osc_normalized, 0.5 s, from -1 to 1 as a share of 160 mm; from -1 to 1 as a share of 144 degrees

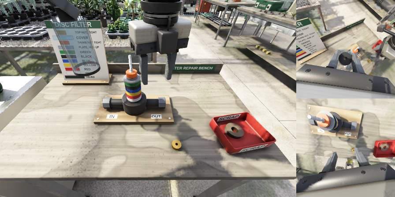R 386 -22 219, 0 1 -100, 34 -94 0, 54. L 456 176 347, 50 -49 -71, -70 -71 0, 35. Base. Head 0 43. Camera 123 0 391, 73 0 -69, 0 -100 0

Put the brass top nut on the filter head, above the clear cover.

[-0.318, -0.287, -0.552, 0.000, -0.002, 0.266, 0.02, 0.079, -0.605, 0.308, 0.000, 0.000, 0.000, 0.54, 0.000, 0.000, 0.000, 0.000, 0.000]
